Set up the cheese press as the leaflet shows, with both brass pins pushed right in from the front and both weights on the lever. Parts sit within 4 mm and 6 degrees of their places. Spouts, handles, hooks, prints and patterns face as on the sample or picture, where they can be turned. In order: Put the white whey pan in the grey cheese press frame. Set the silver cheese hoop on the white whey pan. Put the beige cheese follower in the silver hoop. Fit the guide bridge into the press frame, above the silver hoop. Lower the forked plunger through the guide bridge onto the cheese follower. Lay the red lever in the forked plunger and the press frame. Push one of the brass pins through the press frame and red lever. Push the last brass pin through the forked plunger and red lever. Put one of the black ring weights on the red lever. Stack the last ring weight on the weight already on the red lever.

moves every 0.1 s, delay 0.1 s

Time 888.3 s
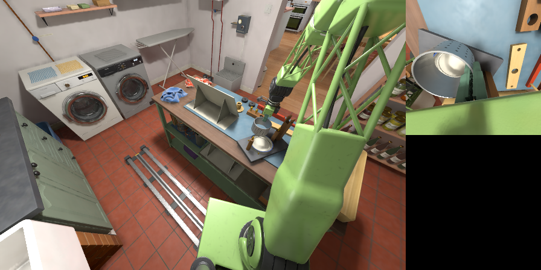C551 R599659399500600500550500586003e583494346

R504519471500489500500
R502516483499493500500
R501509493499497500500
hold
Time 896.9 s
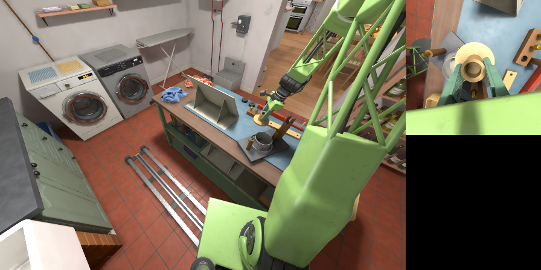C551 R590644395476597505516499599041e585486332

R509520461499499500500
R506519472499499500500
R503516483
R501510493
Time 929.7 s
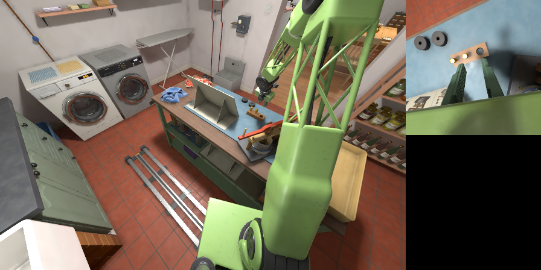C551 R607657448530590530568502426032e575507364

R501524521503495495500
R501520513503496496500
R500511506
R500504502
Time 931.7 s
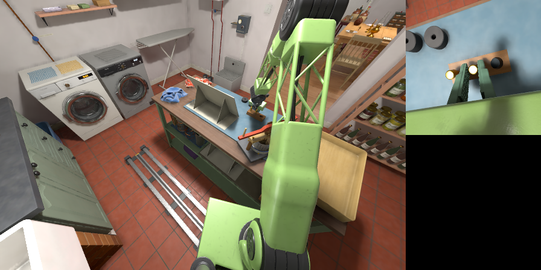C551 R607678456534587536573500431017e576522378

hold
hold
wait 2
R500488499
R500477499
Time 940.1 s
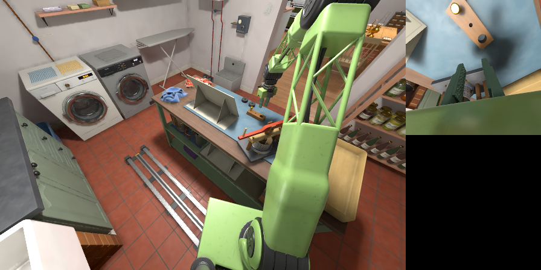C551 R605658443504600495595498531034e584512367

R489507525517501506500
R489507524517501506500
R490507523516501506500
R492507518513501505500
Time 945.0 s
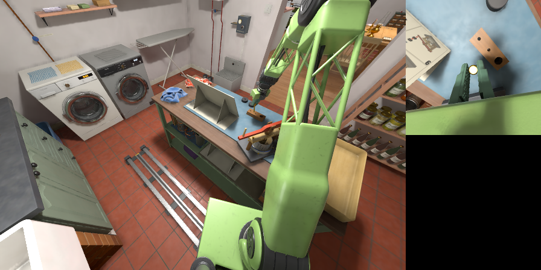C551 R593660447499600509595498531016e579510366

R496493471482499494500
R495492471482499494500
R494491471481499493500
R495492472481499493500
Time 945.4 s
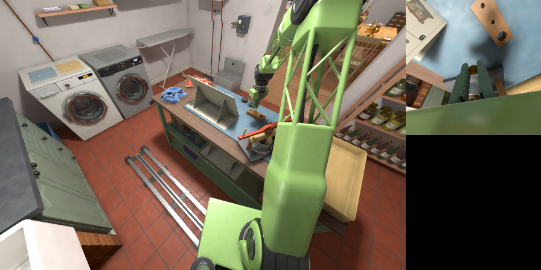C551 R591656434509598482595497532016e573510367

R495492472482499494500
R494491471482499495500
R494491471481499494500
R495491472481499494500
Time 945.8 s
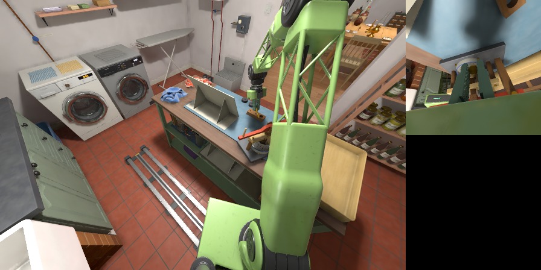C551 R589652421518588457594497535016e569512370

R495491472481499494500
R495490471481499494500
R495490472481499494500
R496490472482499495500
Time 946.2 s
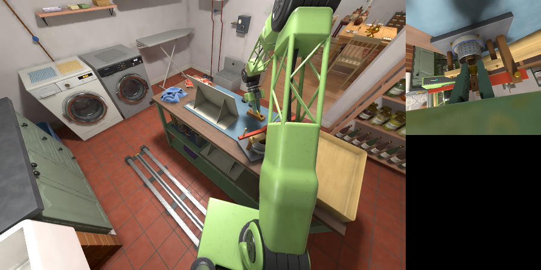C551 R588648409527571435593498537016e565516374

R497490472482499495500
R499490474483500495500
R500492478485500495500
R500496487490500497500
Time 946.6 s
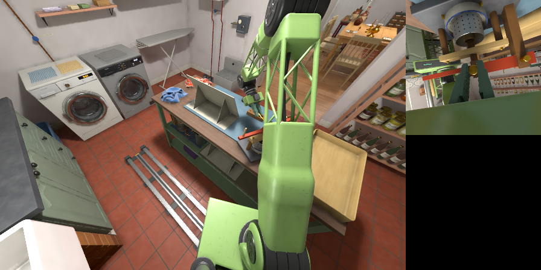C551 R587643398533551421593499538016e562520378

R499499496
hold
hold
R502501495501500501500
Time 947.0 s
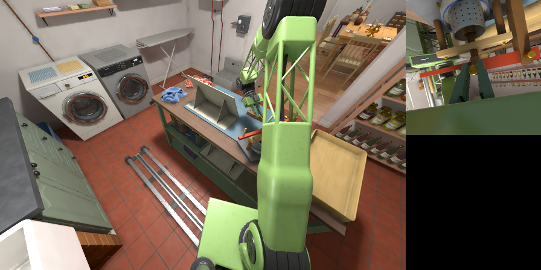C551 R587643397533548419593500538016e562521378

R504502491502500501500
R505501489
R504501489
R505500489
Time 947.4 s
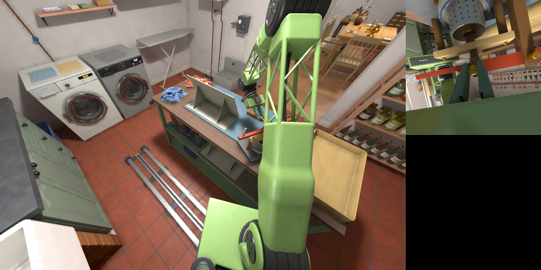C551 R589644392533550420593500538016e564518376

R506500487
R506500486
R506500485
R506500485
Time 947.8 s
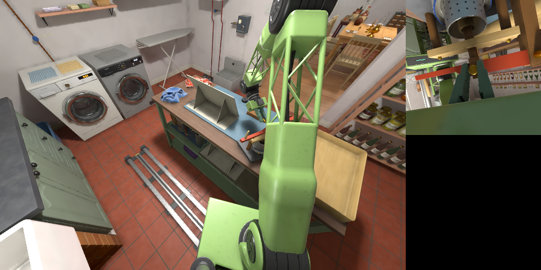C551 R592644386533550420593500538016e566516374

R506500486
R505501487
R505501488
R505502487
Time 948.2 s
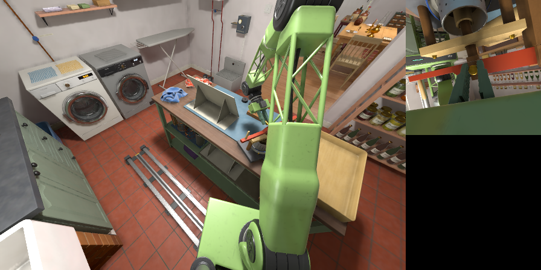C551 R593643382533550420592500538017e567514372

R505502487
R503502491
R502502497
R500502501
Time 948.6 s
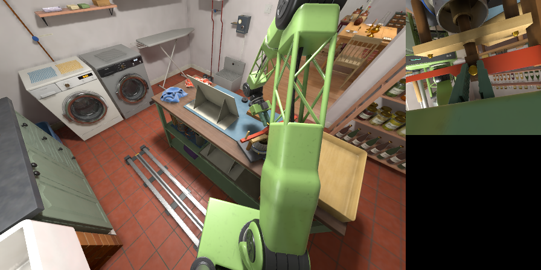C551 R594643380533550420592500538017e568513371

R498502506
R497502509
R497501509
R498501505
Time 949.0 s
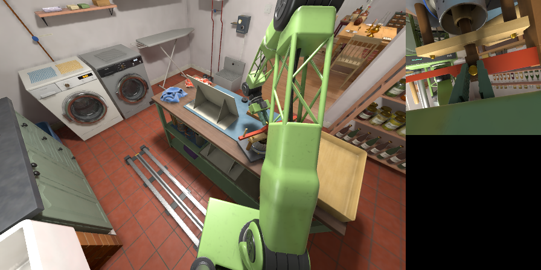C551 R593644382533549419593500538017e567515373

hold
R500501499
R501501496
R501501496
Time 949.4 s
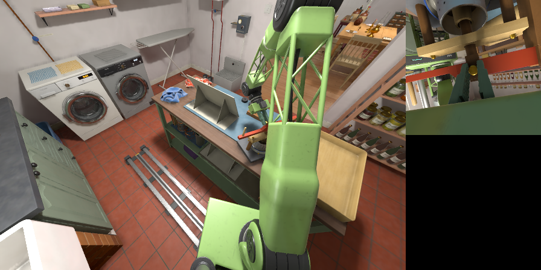C551 R593644382533549420593500538017e567514372

hold
hold
hold
R500500500501500500511
hold
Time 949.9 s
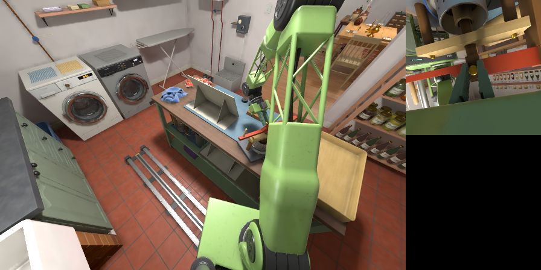C551 R594644381533550420593500538017e567514372

hold
hold
R498500506
R494500517
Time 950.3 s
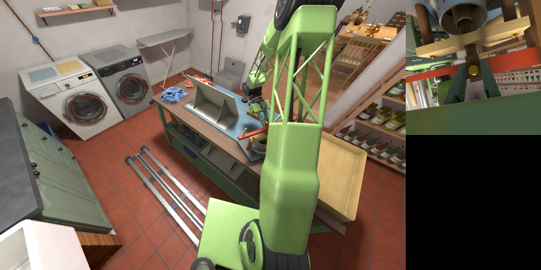C551 R593644382533550420593500538028e567514372

R492503530501499502500
R493506541505496505500
R497510549509493508540
R500512553511492509540
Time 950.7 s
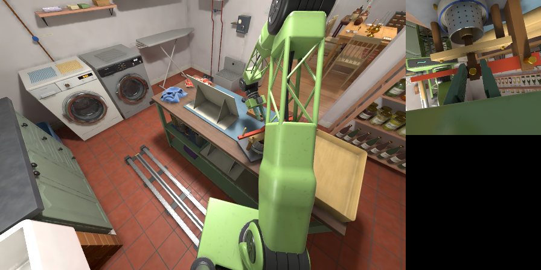C551 R590646400533558426590503543030e564518376

R503515556511491510540
R504515557512491510533
R505514557512491510500
R505514557512491510500
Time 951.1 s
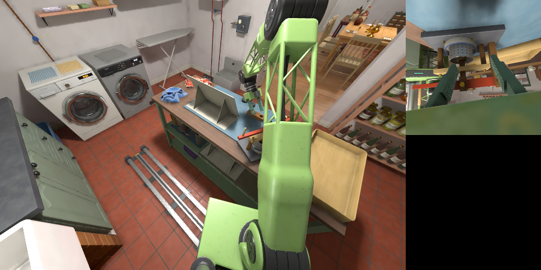C551 R592652425532574441583508556074e565523381

R504515557512491510500
R503514557512491510500
R503514558513491510500
R503514558513491510500
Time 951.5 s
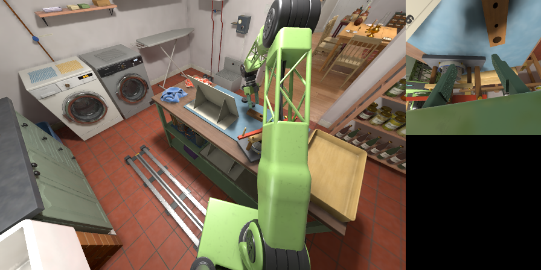C551 R593659450526588459573510568074e568531386

R503513558512491510500
R502513558512491510500
R502514558512491510500
R502514557512491510500
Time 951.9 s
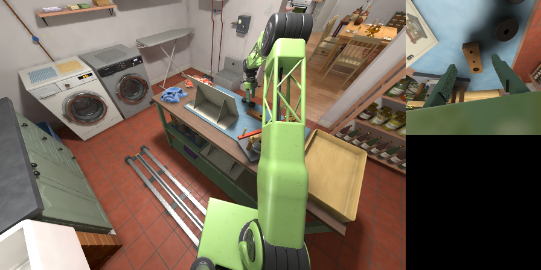C551 R593664476516596478562508578074e572541393

R502516556512491510500
R502517555512491510500
R502517545511493509500
R501518530509495507500
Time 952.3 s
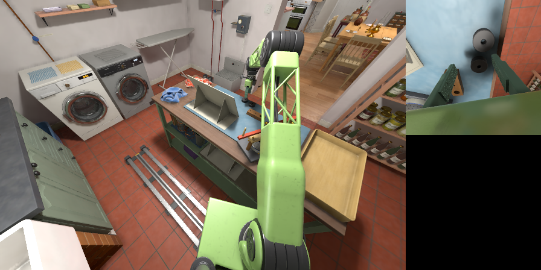C551 R594671498504600495551503586074e577554400

R501513517506496504500
hold
R500501501
hold
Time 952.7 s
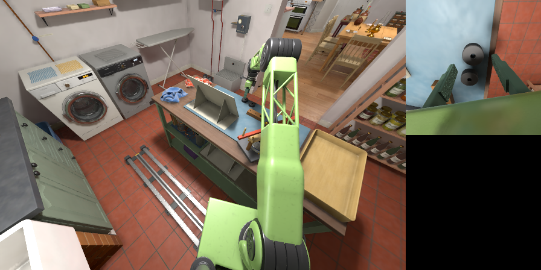C551 R594675503500600500548500588074e578558402

hold
R500511501
R499521501
R499526500500501501500
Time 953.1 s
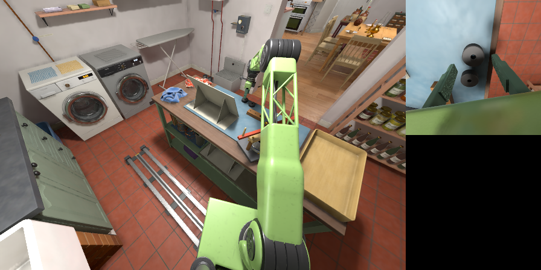C551 R594679503500600500548500588074e578560403

R500523499
R501521500
R500519500
R500511500
